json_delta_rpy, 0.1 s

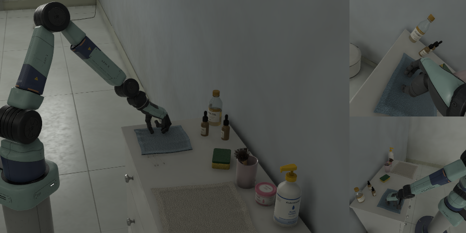R 268 485 797, 2 2 -100, 75 67 3, 29, tips 15 25 125, 24 69 126, 6 69 125, -10 40 66, -21 39 59. Camera 1217 -1029 1788, -44 77 -46, 86 50 1

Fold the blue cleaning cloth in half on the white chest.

{}
